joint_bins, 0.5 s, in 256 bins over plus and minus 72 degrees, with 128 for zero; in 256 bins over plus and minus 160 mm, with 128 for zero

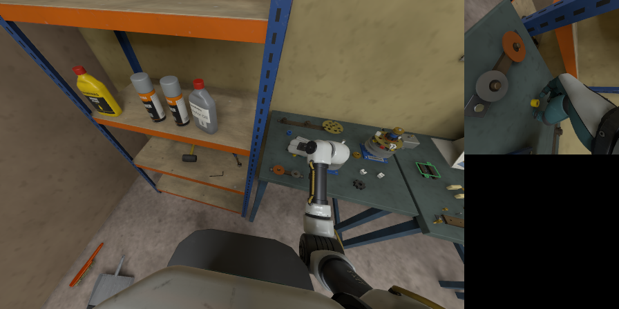R joints 21 6 98 30 -75 -76, 579 -214 23, 51 -21 -83, 37 93 0, 17, tips 15 24 125, 15 69 125, 7 43 74, -10 40 66, -21 39 60. Torso joints 360. Base. Head 9 51. Camera 81 9 604, 60 10 -79, 15 -99 -1

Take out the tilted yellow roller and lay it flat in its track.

128 128 127 128 129 128 24 128 133 128 128 124 128 128 128 128 128 128 128 128 128 128 128 128 128 128 128 128
